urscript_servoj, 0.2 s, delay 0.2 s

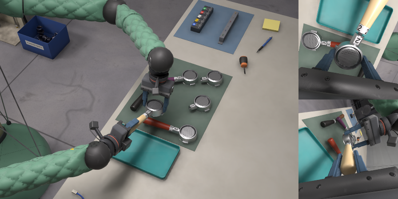R joints 85 27 -91 81 -32 39 31, 906 116 163, 0 94 -34, 20 34 92, 29. L joints 73 40 -60 84 84 -99 141, 905 257 126, 0 -21 -98, -98 -20 5, 69. Torso joints 621. Camera 1434 -529 1291, -37 53 -77, 84 54 -3
servoj([1.4898, 0.4782, -1.5824, 1.4076, -0.5501, 0.6830, 0.5409]) # right
rq_move(187) # right
servoj([1.2716, 0.7022, -1.0491, 1.4645, 1.4619, -1.7216, 2.4695]) # left
rq_move(95) # left
set_torso([0.621])

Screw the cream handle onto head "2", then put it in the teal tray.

servoj([1.5955, 0.4652, -1.7717, 1.4036, -0.2713, 0.6355, 1.2963]) # right
rq_move(213) # right
servoj([1.2599, 0.7045, -1.0492, 1.4664, 1.4592, -1.7067, 2.4633]) # left
rq_move(118) # left
set_torso([0.631])
